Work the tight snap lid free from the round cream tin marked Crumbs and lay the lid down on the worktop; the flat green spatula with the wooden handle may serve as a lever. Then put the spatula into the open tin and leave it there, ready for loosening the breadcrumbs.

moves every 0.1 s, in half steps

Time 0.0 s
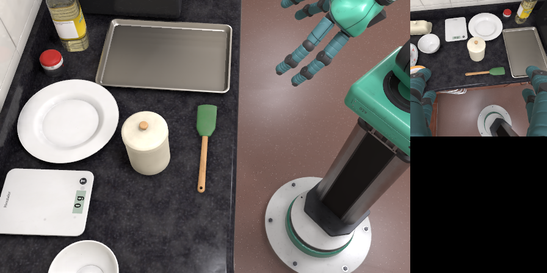C560 R539631374438578509514500599126t518426647i518574647m482574647r482426647e641575409

hold
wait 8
R494504500t500501500i500499500m500499500r500501500
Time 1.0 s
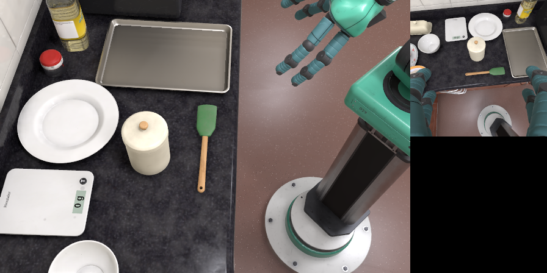C560 R539631374438578509514500599126t518426647i518574647m482574647r482426647e641575409

R466524503500492500500t500512500i500488500m500488500r500512500
R432548504501486498500
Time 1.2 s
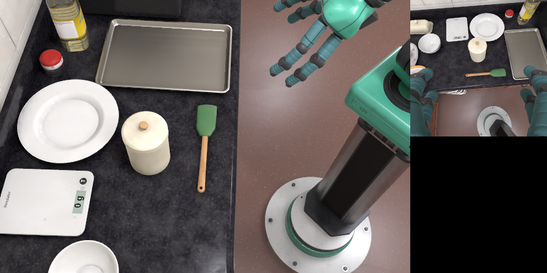C560 R537633374438578507512500599126t518429647i518571647m482571647r482429647e640575407

R411562507501482498500t500511500i500489500m500489500r500511500
R407566506501482498500t500507499i500490499m500490499r500510499
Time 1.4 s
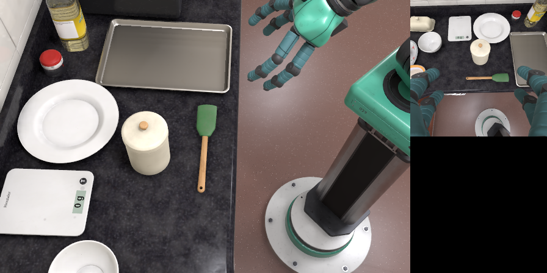C560 R525641374439579503504500600106t518439647i518561647m482561647r482439647e633574402

R411566509500480500500t500506500i500489500m500489500r500511500
R411564507500480500500t500505500i500489500m500489500r500511500
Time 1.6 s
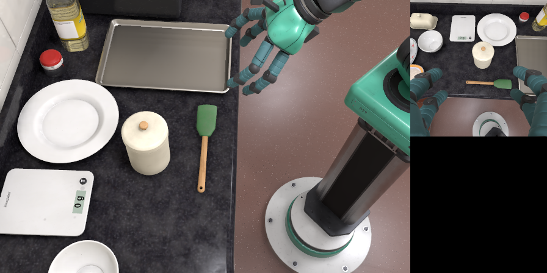C560 R516648375439579498497500600095t518443647i518554647m482554647r482446647e625573398

R409566506500480500500t500506500i500488500m500488500r500512500
R409568506500482500500t500507500i500489496m500489496r500511496
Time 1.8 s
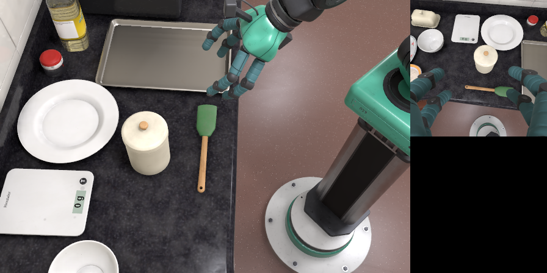C560 R509653375440580495492500600088t518445647i518549647m482549647r482451647e614574396

R411570507500482500500t500508500i500489492m500489492r500511492
R413570507500480500500t500508500i500487485m500487485r500513485
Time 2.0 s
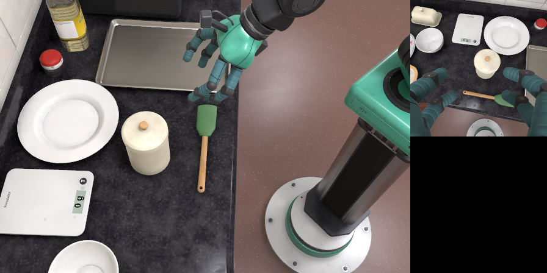C560 R498662376441580490484500599072t518451647i518539642m482539642r482461642e603576394

R413574507500480500500t500509496i500488487m500488487r500512487
R415574508500480500500t500509493i500489491m500489491r500511491
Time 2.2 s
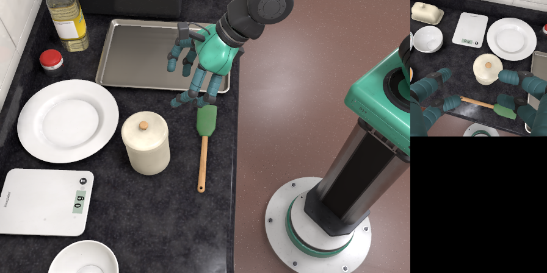C560 R489670377442580486477500597058t518457645i518531632m482531632r482469632e592579394

R417576506502480501500t500509490i500497497m500497497r500503497
R420576505502480501500t500512487i500496499m500496499r500504499
